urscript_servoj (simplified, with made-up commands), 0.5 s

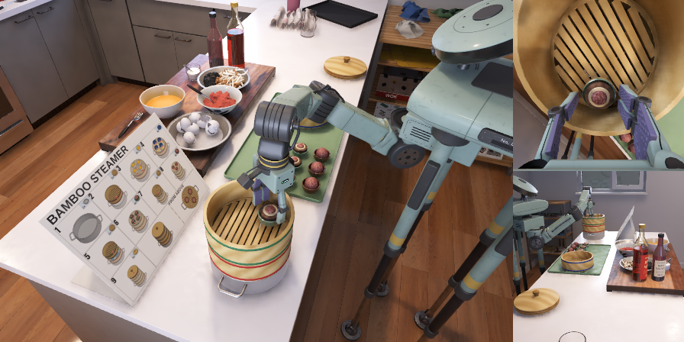R joints -41 120 -80 64 -66 111 36, 338 548 189, 0 1 -100, 97 -24 0, 66. Torso joints 599. Base. Camera 11 974 809, 48 -55 -68, -75 -66 0
servoj([-0.7206, 2.1008, -1.3878, 1.1121, -1.1510, 1.9393, 0.6351])
rq_move(115)
set_torso([0.599])
set_base([0.000, 0.000, 0.0000])

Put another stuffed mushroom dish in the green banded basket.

servoj([-0.6451, 2.1411, -1.2897, 1.1395, -1.1466, 1.9522, 0.4085])
rq_move(107)
